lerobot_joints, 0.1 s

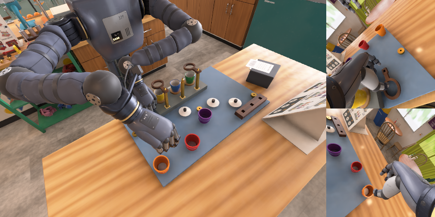R joints 90 39 -81 76 83 -62 8, 680 -181 196, 0 0 -100, 86 50 0, 32, tips 15 14 124, 15 79 125, 6 44 74, -10 40 66, -21 39 60. L joints 81 0 -99 102 42 -91 102, 453 -118 50, 1 0 -100, -100 5 -1, 41, tips 15 -8 124, 15 -85 126, 7 -44 74, -10 -41 66, -21 -39 59. Torso joints 700. Base. Camera 860 -269 589, -54 32 -78, 61 78 -10
{"right_j1.pos": 90.2, "right_j2.pos": 38.5, "right_j3.pos": -81.1, "right_j4.pos": 75.8, "right_j5.pos": 83.1, "right_j6.pos": -62.0, "right_j7.pos": 7.7, "right_grip.pos": 33, "right_thumb_x.pos": 15.0, "right_thumb_y.pos": 14.4, "right_thumb_z.pos": 124.4, "right_index_x.pos": 14.7, "right_index_y.pos": 78.9, "right_index_z.pos": 125.0, "right_middle_x.pos": 6.0, "right_middle_y.pos": 43.8, "right_middle_z.pos": 73.9, "right_ring_x.pos": -9.7, "right_ring_y.pos": 40.4, "right_ring_z.pos": 65.8, "right_little_x.pos": -21.5, "right_little_y.pos": 39.2, "right_little_z.pos": 59.8, "left_j1.pos": 80.6, "left_j2.pos": 0.4, "left_j3.pos": -98.7, "left_j4.pos": 101.6, "left_j5.pos": 42.0, "left_j6.pos": -90.6, "left_j7.pos": 101.7, "left_grip.pos": 43, "left_thumb_x.pos": 15.1, "left_thumb_y.pos": -8.1, "left_thumb_z.pos": 124.5, "left_index_x.pos": 15.0, "left_index_y.pos": -85.2, "left_index_z.pos": 125.6, "left_middle_x.pos": 6.6, "left_middle_y.pos": -43.7, "left_middle_z.pos": 74.2, "left_ring_x.pos": -10.1, "left_ring_y.pos": -40.7, "left_ring_z.pos": 65.7, "left_little_x.pos": -21.2, "left_little_y.pos": -39.3, "left_little_z.pos": 59.2, "t1.pos": 700.0, "forward.pos": 0.0, "left.pos": 0.0, "turn_left.pos": 0.0}

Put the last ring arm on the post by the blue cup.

{"right_j1.pos": 90.2, "right_j2.pos": 38.5, "right_j3.pos": -81.1, "right_j4.pos": 75.8, "right_j5.pos": 83.1, "right_j6.pos": -62.0, "right_j7.pos": 7.7, "right_grip.pos": 34, "right_thumb_x.pos": 15.1, "right_thumb_y.pos": 13.8, "right_thumb_z.pos": 124.4, "right_index_x.pos": 14.7, "right_index_y.pos": 79.0, "right_index_z.pos": 125.0, "right_middle_x.pos": 6.0, "right_middle_y.pos": 43.9, "right_middle_z.pos": 74.0, "right_ring_x.pos": -9.8, "right_ring_y.pos": 40.2, "right_ring_z.pos": 65.3, "right_little_x.pos": -20.8, "right_little_y.pos": 39.5, "right_little_z.pos": 59.3, "left_j1.pos": 80.2, "left_j2.pos": 0.4, "left_j3.pos": -99.0, "left_j4.pos": 101.5, "left_j5.pos": 41.6, "left_j6.pos": -90.3, "left_j7.pos": 101.8, "left_grip.pos": 43, "left_thumb_x.pos": 14.8, "left_thumb_y.pos": -8.7, "left_thumb_z.pos": 124.4, "left_index_x.pos": 14.9, "left_index_y.pos": -85.4, "left_index_z.pos": 125.6, "left_middle_x.pos": 6.6, "left_middle_y.pos": -44.0, "left_middle_z.pos": 73.4, "left_ring_x.pos": -10.1, "left_ring_y.pos": -40.6, "left_ring_z.pos": 64.8, "left_little_x.pos": -20.9, "left_little_y.pos": -39.3, "left_little_z.pos": 59.4, "t1.pos": 699.9, "forward.pos": 0.2, "left.pos": 0.0, "turn_left.pos": 0.0}
